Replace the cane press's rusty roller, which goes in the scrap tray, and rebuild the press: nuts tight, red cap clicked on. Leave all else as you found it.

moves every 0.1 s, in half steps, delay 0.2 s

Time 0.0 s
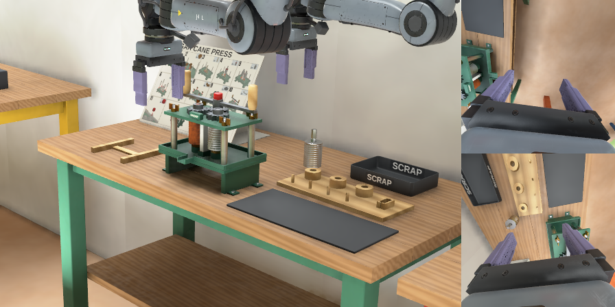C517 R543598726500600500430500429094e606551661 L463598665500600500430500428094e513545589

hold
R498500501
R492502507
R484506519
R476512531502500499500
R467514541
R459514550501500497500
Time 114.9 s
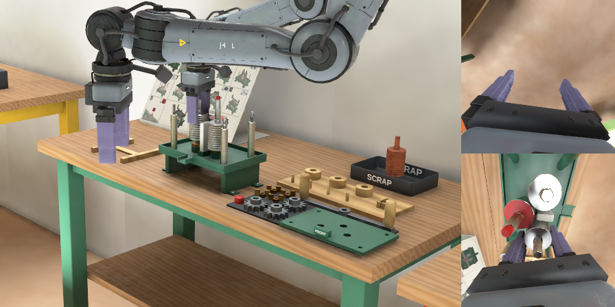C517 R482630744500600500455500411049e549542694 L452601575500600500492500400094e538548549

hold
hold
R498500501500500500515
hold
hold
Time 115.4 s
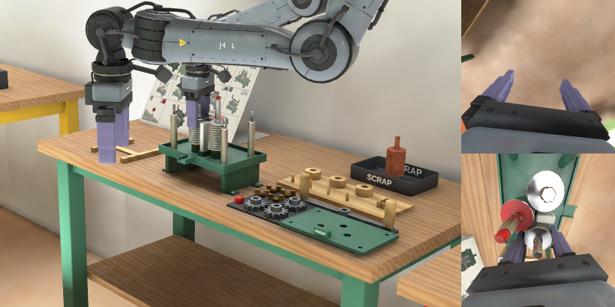C517 R481633744500600500455500411049e548541695 L452601575500600500492500400094e538548549

hold
hold
R502502499
hold
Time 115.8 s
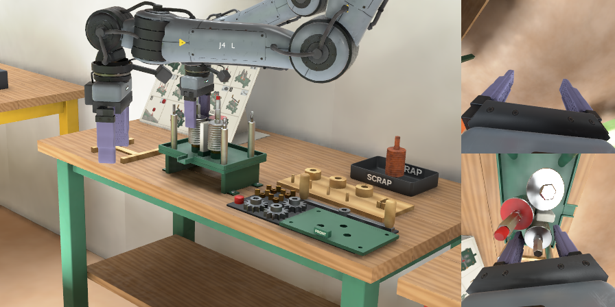C517 R481632744500600500455500411061e547541696 L451601575500600500492500400094e538548549

hold
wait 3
R501500497
R503502497
hold
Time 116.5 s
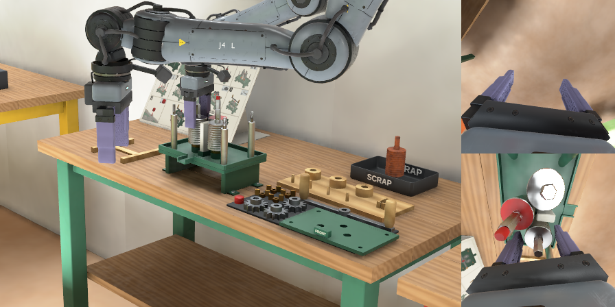C517 R481633744500600500455500411064e547541696 L451601575500600500492500400094e538548549

hold
hold
R500476500
R500448500
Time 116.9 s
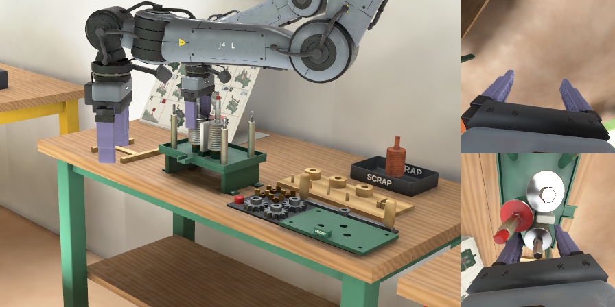C517 R481633744500600500455500411064e548541695 L451601575500600500492500400094e538548549

R500416500
R505398492500500500466
R527420459500504500500
R553460421499506498500
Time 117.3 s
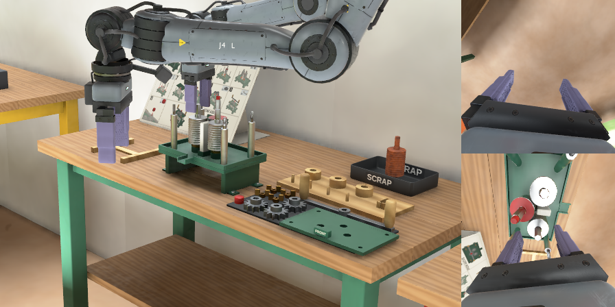C517 R481619744499600501455500411064e552544692 L451601575500600500492500400094e538548549

R569498400499508498500
R569522400499508498500
R567538401499508498500
R567546401497508499500
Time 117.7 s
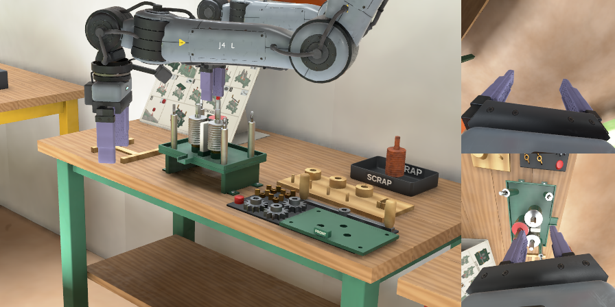C517 R491611730499600501452501412047e564553676 L451601575500600500492500400094e538548549

R567548403498508501500
R566546404500508500500
R566546404499508498500
R566546404498508501500
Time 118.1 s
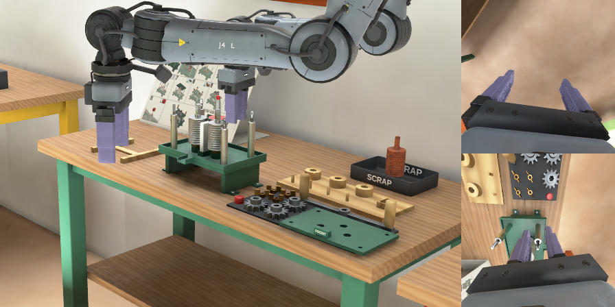C517 R508621706500600501446500416030e583556662 L451601575500600500492500400094e538548549

R566546404498508501500
R566548404500508500500
R564546406500508500500
R564546406498508501500
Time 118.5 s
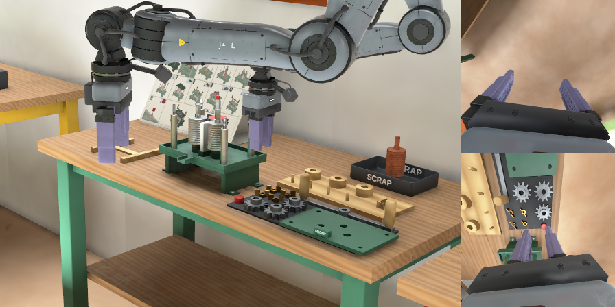C517 R523632684500600500440500420030e603554655 L451601575500600500492500400094e538548549

R564546404498508501500
R566546404500508500500
R566546404500508500500
R564546406500508500500
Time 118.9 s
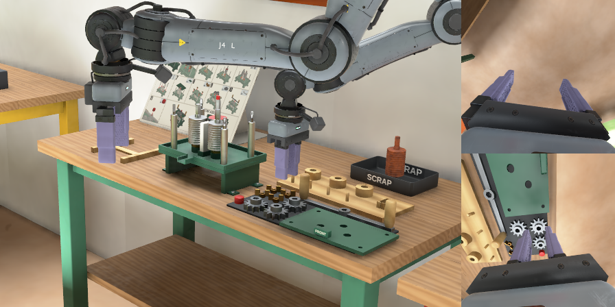C517 R535641666500600500436500423030e618549657 L451601575500600500492500400094e538548549

R560546412500508500500
R552544424498506501500
R532538451498504501500
R514530480
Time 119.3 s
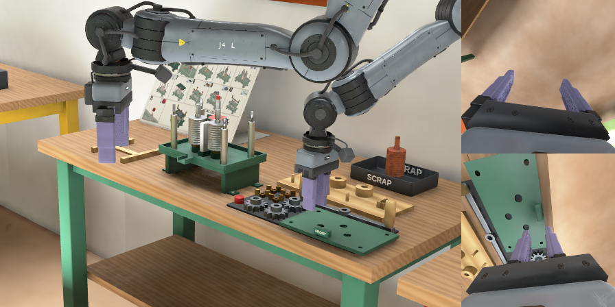C517 R551653643500600500431500428030e623546657 L451601575500600500492500400094e538548549

R501518497
R500506500
hold
hold
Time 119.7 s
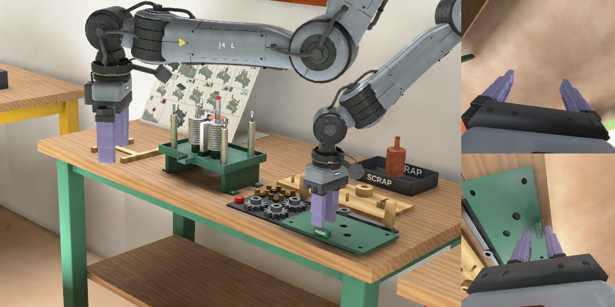C517 R554658638500600500430500429030e623546654 L451601575500600500492500400094e538548549

hold
hold
R499500503
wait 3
R500512500
R499526498
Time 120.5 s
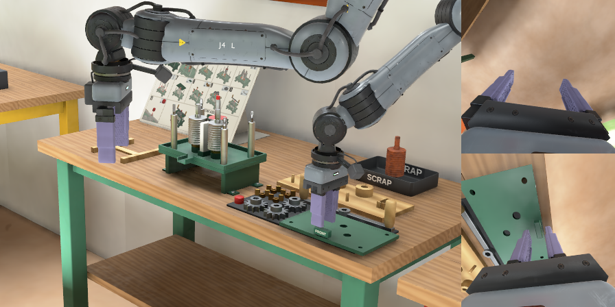C517 R554658639500600500430500429030e622546654 L451601575500600500492500400094e538548549

R499530498
R499524498500500500470
R500514500
hold
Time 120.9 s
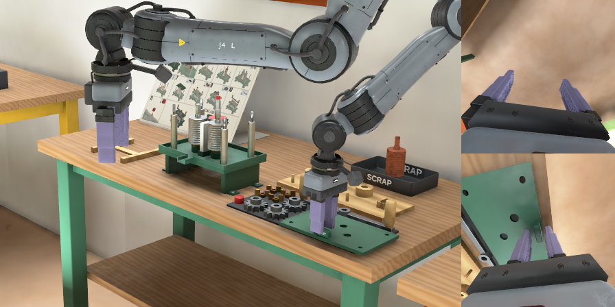C517 R554663639500600500430500429030e620548653 L451601575500600500492500400094e538548549

hold
hold
hold
hold
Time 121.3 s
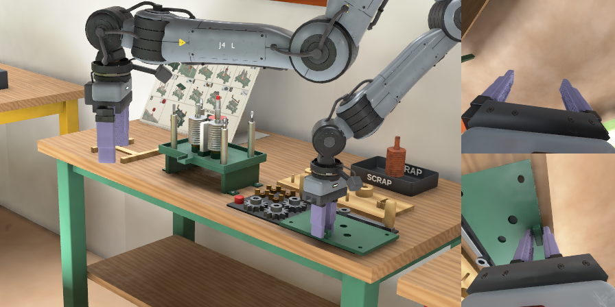C517 R554664639500600500430500429016e619548653 L451601575500600500492500400094e538548549

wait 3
R500486500
R500472500
R501460502e520492514
R498450501e520492518
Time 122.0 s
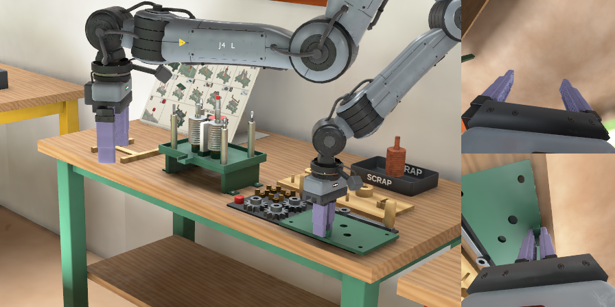C517 R554664638499600500430499428013e620548653 L451601575500600500492500400094e538548549

R500448500
R500452500
R501454502
R499452503
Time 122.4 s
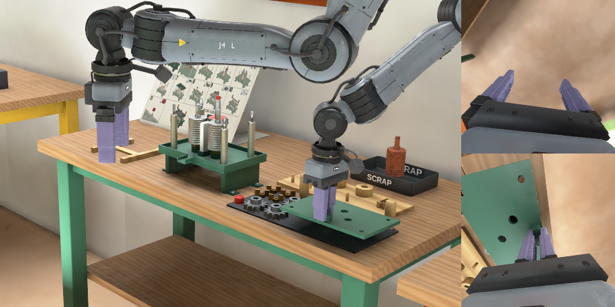C517 R554654638499600499430499429013e625545655 L451601575500600500492500400094e538548549

R498448505
R491446510
R477446530
R461446549
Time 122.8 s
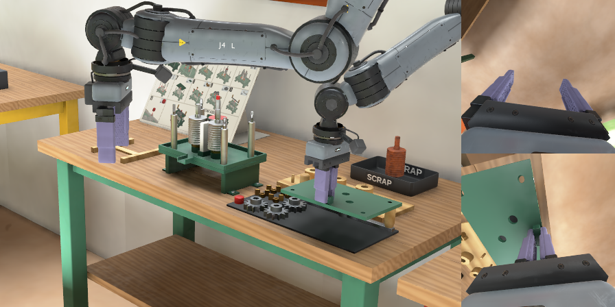C517 R554643639499600499430499429013e629543658 L451601575500600500492500400094e538548549

R449450563
R445454569
R444454571
R445454573
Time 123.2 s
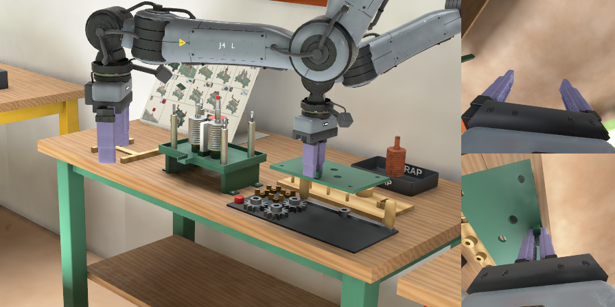C517 R548633646499600499430499428013e629543660 L451601575500600500492500400094e538548549

R442454572
R442454572
R443454574
R445454573
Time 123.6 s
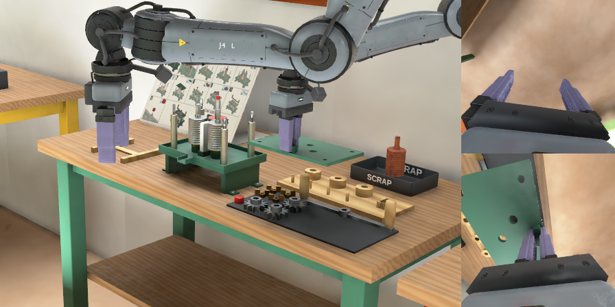C517 R534623664499600499430499428013e622547655 L451601575500600500492500400094e538548549

R445454573
R442456572
R443458574
R444460576
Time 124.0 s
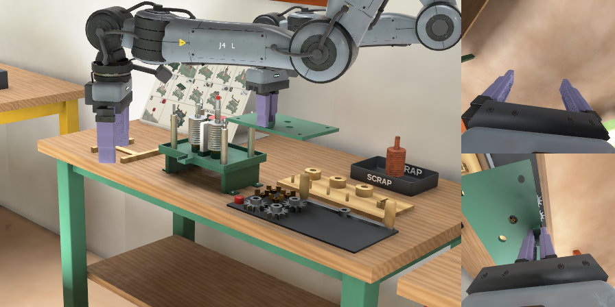C517 R521613679499600499430498428013e608552654 L451601575500600500492500400094e538548549

R442464576
R439468575
R440474577
R441478579
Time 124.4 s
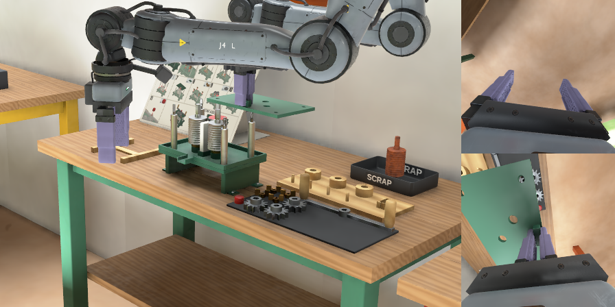C517 R509605695499600499430498428013e591556659 L451601575500600500492500400094e538548549

R441484579
R439490580
R439496580
R443504574
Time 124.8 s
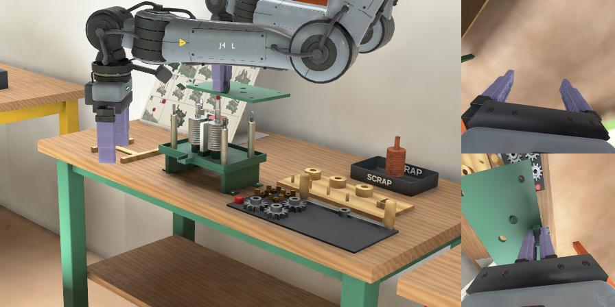C517 R497602710499600499430498428013e573556668 L451601575500600500492500400094e538548549

R456522558
R472538539
R488538520
R496526506
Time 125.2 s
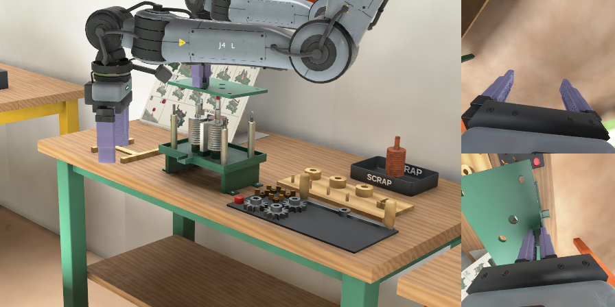C517 R483604728499600499430498428013e558551677 L451601576500600500492500400094e538548549

R498512501
hold
hold
R501496502
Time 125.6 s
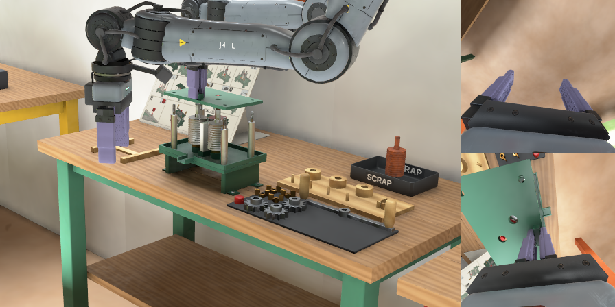C517 R481611730499600499430498429013e555550679 L451601575500600500492500400094e538548549

R501498502503500497500
R501500504505500496500
R500502504507500495500
R501508502
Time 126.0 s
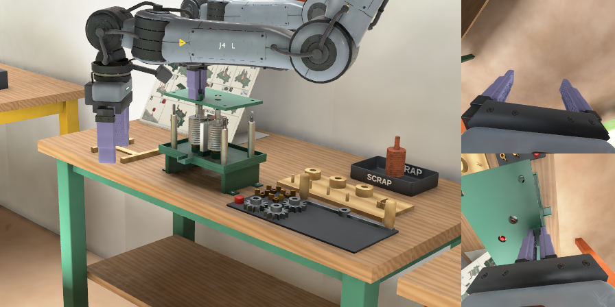C517 R481611730500600500430500428013e555550679 L451601575500600500492500400094e538548549

R500514500
R501520502
R499520503
R499514503
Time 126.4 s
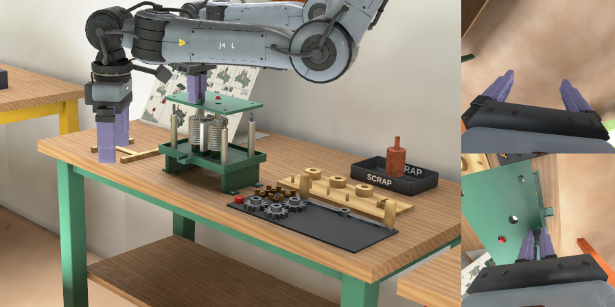C517 R481615730501600502430502429013e556550680 L451601575500600500492500400094e538548549

R498510501
hold
R501498502
hold
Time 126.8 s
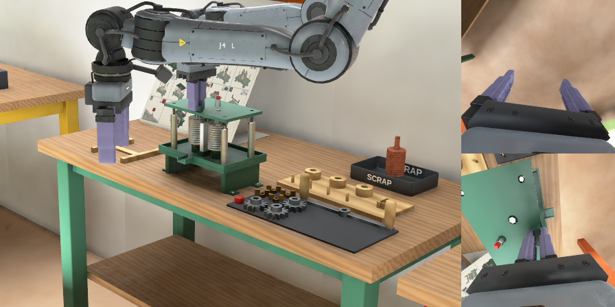C517 R481619730501600502430501429013e555550680 L451601575500600500492500400094e538548549

hold
R499508503
R498520501
R500520500
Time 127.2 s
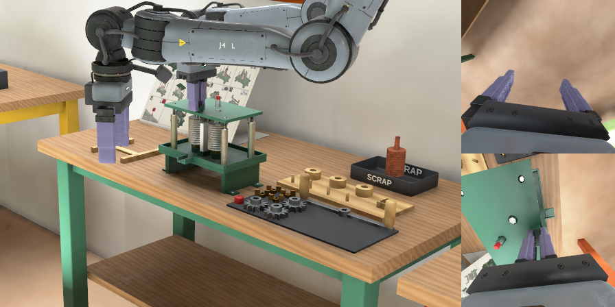C517 R481619730501600502430502429013e555550680 L451601575500600500492500400094e538548549

R501516502
R501508502
hold
hold
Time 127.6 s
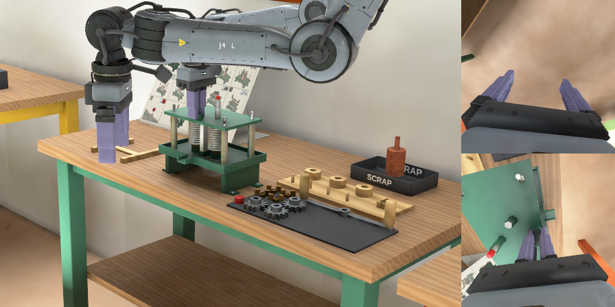C517 R481624730501600502430502428013e554549680 L451601575500600500492500400094e538548549

R501504502500500500517
hold
hold
hold
hold
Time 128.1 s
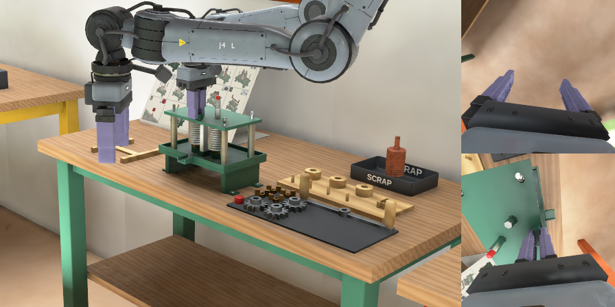C517 R481624730500600501430501429013e554549680 L451601575500600500492500400094e538548549

hold
hold
hold
R501476497
R506452493500498500503
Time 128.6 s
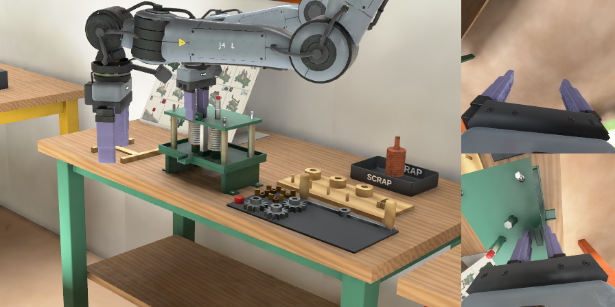C517 R481625731501600502430501429030e554549680 L451601575500600500492500400094e538548549

R537450473500490500500
R572462448498484501500
R597484430497480499500
R600506427497478499500
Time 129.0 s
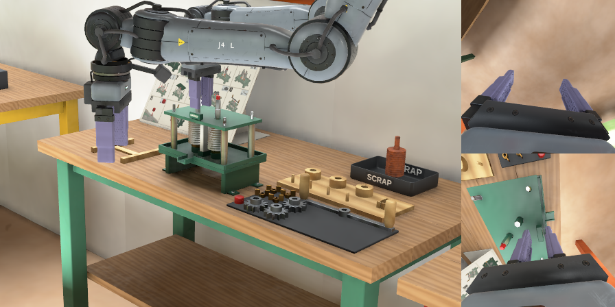C517 R486615727500600502434501425030e559552677 L451601576500600500492500400094e538548549

R595536431498482501500
R588564438498488501500
R579584444
R570592449
